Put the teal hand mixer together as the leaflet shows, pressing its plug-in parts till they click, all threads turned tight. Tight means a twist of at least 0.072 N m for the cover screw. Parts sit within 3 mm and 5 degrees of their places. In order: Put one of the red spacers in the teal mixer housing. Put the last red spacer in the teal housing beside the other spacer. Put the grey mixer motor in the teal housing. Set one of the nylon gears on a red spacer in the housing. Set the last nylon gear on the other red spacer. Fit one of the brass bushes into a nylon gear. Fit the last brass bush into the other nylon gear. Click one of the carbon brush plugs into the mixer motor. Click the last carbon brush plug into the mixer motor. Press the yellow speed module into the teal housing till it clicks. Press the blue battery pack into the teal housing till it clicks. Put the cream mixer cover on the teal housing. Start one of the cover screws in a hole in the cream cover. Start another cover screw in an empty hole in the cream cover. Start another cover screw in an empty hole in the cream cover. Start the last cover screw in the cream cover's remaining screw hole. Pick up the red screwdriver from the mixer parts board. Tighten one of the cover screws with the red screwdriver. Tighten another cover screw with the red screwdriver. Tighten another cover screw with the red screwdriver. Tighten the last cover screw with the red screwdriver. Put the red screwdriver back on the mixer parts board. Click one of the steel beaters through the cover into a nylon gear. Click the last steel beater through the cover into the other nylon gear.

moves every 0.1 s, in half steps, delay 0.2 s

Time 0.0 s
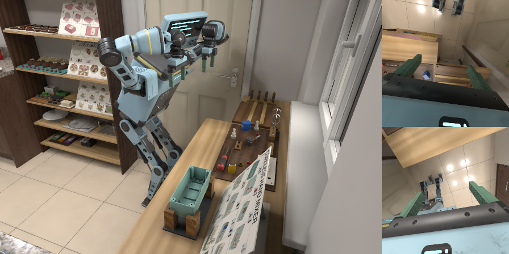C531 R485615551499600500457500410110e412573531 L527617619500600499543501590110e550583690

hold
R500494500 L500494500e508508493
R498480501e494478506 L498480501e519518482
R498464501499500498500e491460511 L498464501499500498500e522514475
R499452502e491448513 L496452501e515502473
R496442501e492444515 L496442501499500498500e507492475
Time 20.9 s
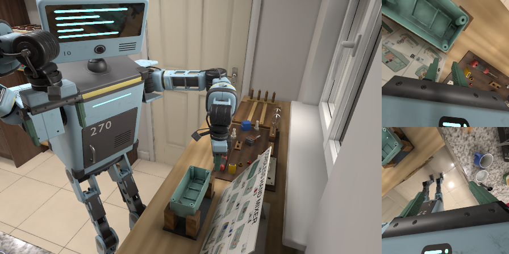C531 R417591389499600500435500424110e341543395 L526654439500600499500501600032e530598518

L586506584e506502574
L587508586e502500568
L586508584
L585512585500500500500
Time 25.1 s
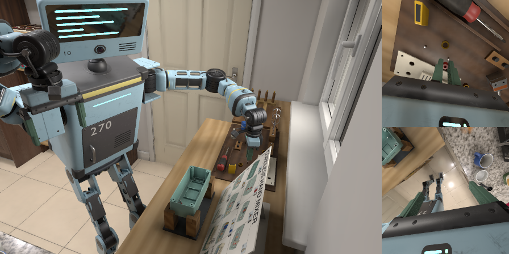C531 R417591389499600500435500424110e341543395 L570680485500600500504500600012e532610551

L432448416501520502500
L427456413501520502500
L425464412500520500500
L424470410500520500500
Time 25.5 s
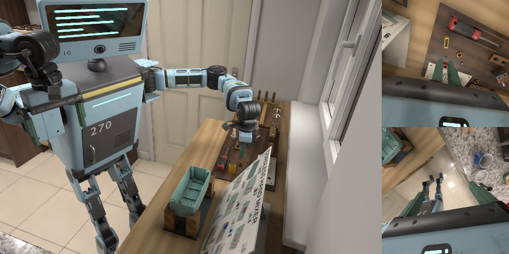C531 R417591389499600500435500424110e341543395 L556663468500600500520500598012e532603541

L424476410500518500500
L424478410500518500500e484484419
L424482408498520501500e477484413
L423486406498520501500
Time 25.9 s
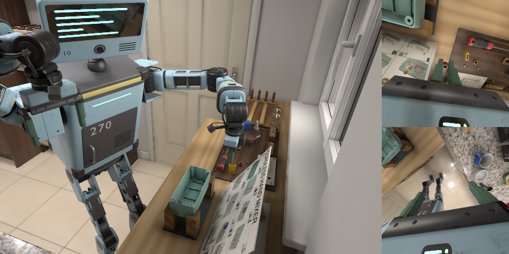C531 R417591389499600500435500424110e341543395 L539657448500600501534499594012e531600525

L423490406500520500500
L424496408500520500500
L424498408498518501500
L424504410498518501500
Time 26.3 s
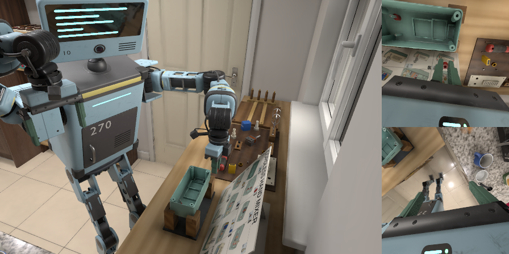C531 R417591389499600500435500424110e341543395 L523653428500600500548500588012e525598505

L429510417499518498500
L445518437499514498500
L467522460498510501500
L486516481498506501500
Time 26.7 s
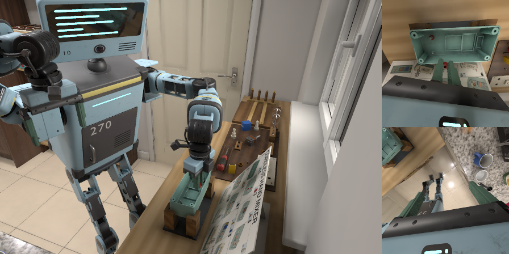C531 R417591389499600500435500424110e341543395 L506654408500600500560500580012e513599485

hold
hold
hold
L501514502
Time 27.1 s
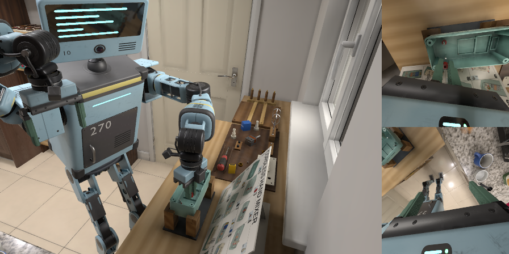C531 R417591389499600500435500424110e341543395 L502657403500600500564500577012e509601480

L503526503
L503532503
L502528501
L500524500
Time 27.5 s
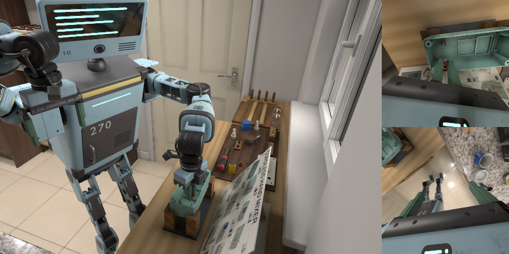C531 R417591389499600500435500424110e341543395 L502659403500600500564500577012e509603480

L500516500
L500512500
L500512500
hold
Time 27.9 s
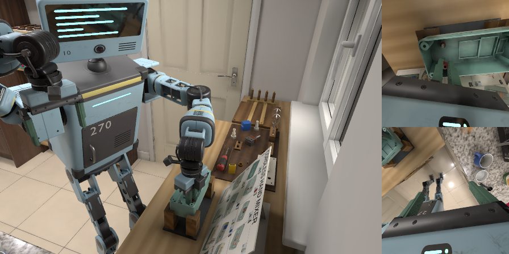C531 R417591389499600500435500424110e341543395 L502665403500600500564500577012e509606480

hold
hold
L500514500
L500528500
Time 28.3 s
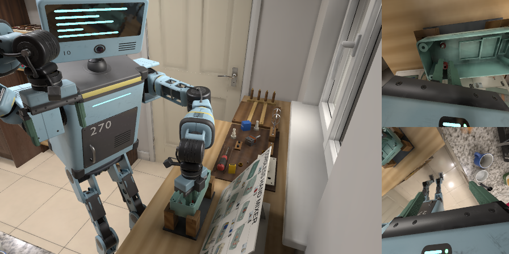C531 R417591389499600500435500424110e341543395 L502667403500600500564500577012e509606480

L500534500
L500528500
L500518500
hold
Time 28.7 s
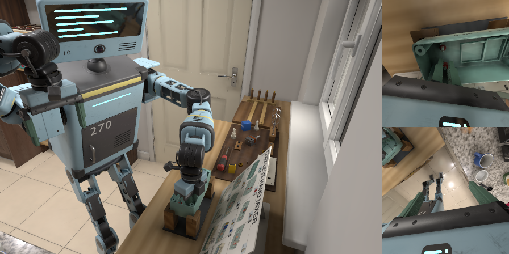C531 R417591389499600500435500424110e341543395 L502671403500600500564500577012e509609480

hold
hold
L500502500502500501510
L500498500502500499505
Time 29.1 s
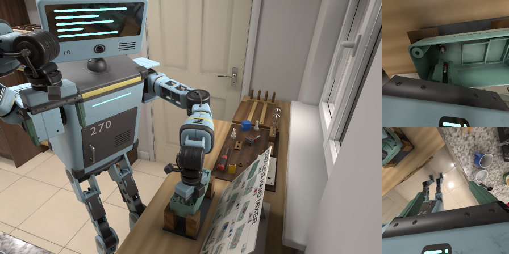C531 R417591389499600500435500424110e341543395 L502673403500600499564500577012e509610480

L500484500
L500466500500500500500
L498440501
L501426502500498500500
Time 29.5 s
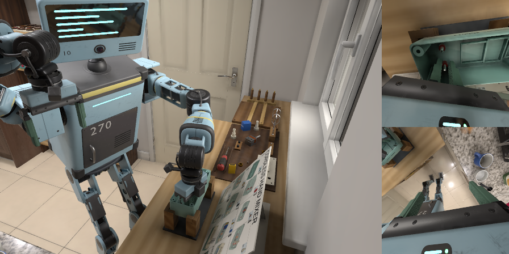C531 R417591389499600500435500424110e341543395 L502672403500600500564500577017e509609479

L507434510500486500500
L515454523500470500540
L528472544500450500540e536474543
L540486563500434500540
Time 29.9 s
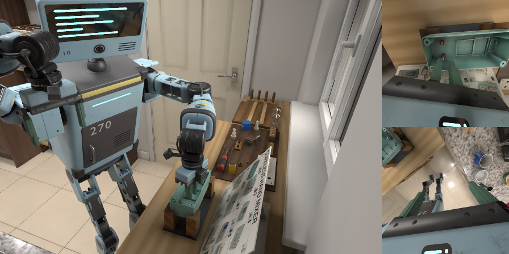C531 R417591389499600500435500424110e341543395 L503657405500600500558500582017e510602481

L545494572500426500500
L545498572500426500500
L545502572500426500500
L545504572501424502500
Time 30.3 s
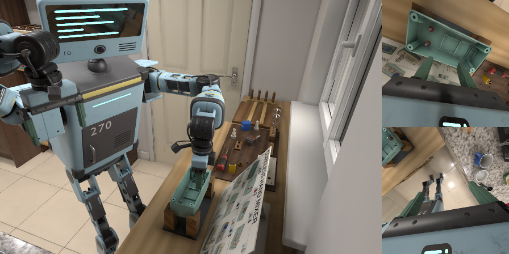C531 R417591389499600500435500424110e341543395 L511654418500600500512500599059e519598493

L545506572501426502500
L545506572502426499500
L545506572502426499500e521494569
L543508573500426500500e518494572
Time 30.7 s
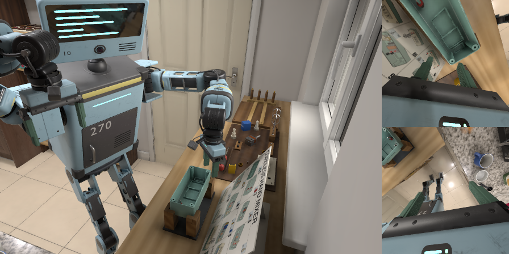C531 R417591389499600500435500424110e341543395 L520655432500600499463500593059e527598509

L543510573500426500500e514498573
L545510572500424500500
L545510572500424500500
L545512572502426499500
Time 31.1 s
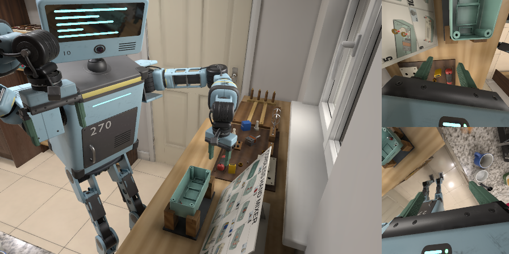C531 R417591389499600500435500424110e341543395 L531657450500600499415500553059e531597526

L544510570502426499500
L544512570500426500500
L544514570500426500500
L545514572500426500500e493502561
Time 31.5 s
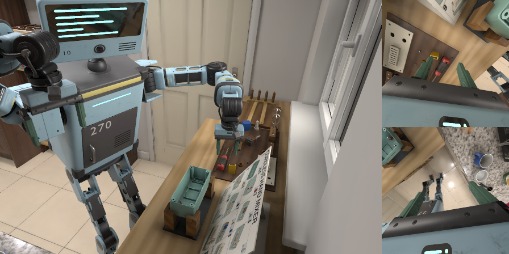C531 R417591389499600500435500424110e341543395 L540659466500600500400500498059e532598541

L545512572500426500500
L545512572502426499500
L543514571502426499500
L543516571502426499500
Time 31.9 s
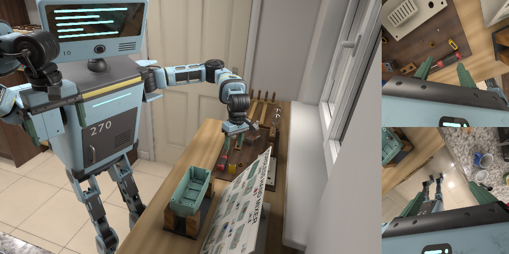C531 R417591389499600500435500424110e341543395 L550662482500600499417499445059e530600555

L545516572500426500500
L544516570500426500500
L544518570501426498500
L544520570501426498500
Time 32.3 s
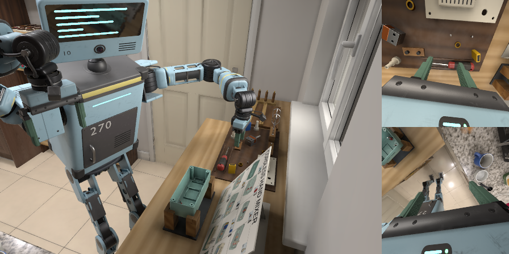C531 R417591389499600500435500424110e341543395 L560665498500600499459499409059e527602566

L543520571500428500500e487502531
L542520569500428500500
L541522567500426500500
L541528565502428499500
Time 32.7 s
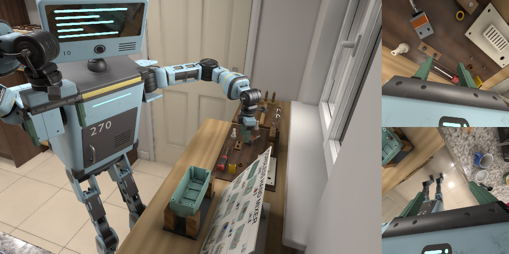C531 R417591389499600500435500424110e341543395 L568669511500600500508500400059e524604574

L533530553502440499500
L521528535501456498500
L512516517499476498500
hold
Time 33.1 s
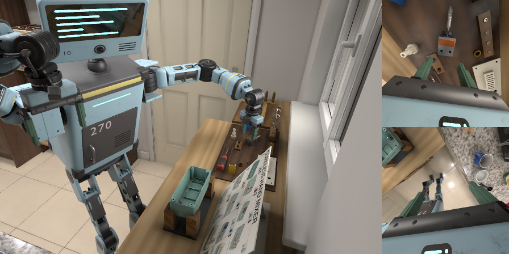C531 R417591389499600500435500424110e341543395 L576675525500600500556500417059e522606578

L500498500500500500500
hold
L502502501
L516514510
